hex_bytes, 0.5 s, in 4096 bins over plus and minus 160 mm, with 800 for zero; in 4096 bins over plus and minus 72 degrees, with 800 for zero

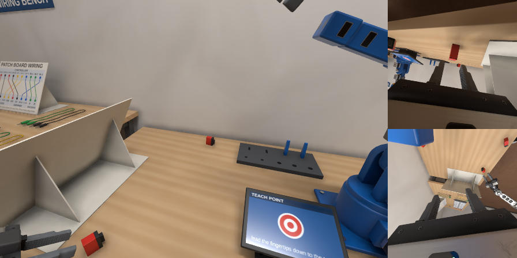R 152 -79 345, -52 78 34, -9 35 -93, 62. L -269 371 225, 63 50 60, -69 0 72, 37. Base. Head -10 25. Camera 435, 0 42 91, 100 0 0

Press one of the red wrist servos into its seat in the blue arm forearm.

7FF8037FC8008008007048908019B580C800808AAF800800800800800
